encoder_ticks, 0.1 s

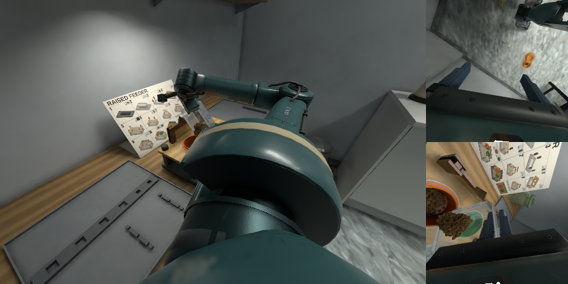R joints 94 108 -87 115 -131 78 -42, 349 -642 259, 38 -62 -69, 63 -37 68, 12. L joints 107 104 -79 132 106 -113 131, 242 410 275, 1 0 -100, -98 -18 -1, 110. Torso joints 396. Base. Head -73 37. Camera 55 -83 538, 24 -76 -60, -95 -30 0
3117,3279,1058,3360,555,2931,1569,12,3270,3229,1151,3548,3256,762,3540,110,396,0,0,2048,1222,2470

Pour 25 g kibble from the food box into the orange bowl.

3116,3278,1058,3361,554,2933,1569,0,3270,3229,1151,3549,3256,762,3540,110,396,0,0,2048,1222,2470
